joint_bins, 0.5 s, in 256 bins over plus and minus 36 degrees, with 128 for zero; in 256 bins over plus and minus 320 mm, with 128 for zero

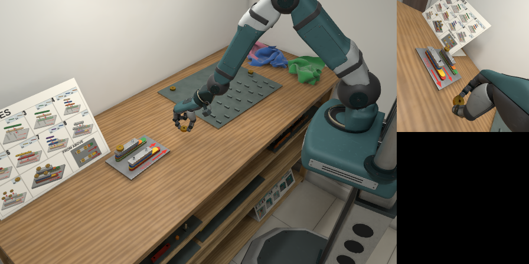R joints -10 40 118 -15 0, 581 104 98, 1 0 -100, 99 17 1, 11, tips 15 28 124, 15 63 125, 6 44 63. Torso joints 720. Base. Camera 62 982 924, 36 -68 -64, -87 -48 3

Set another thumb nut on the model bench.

145 108 181 95 128 0 128 128 128 128 129 128 128 128 128 128 128 128 128
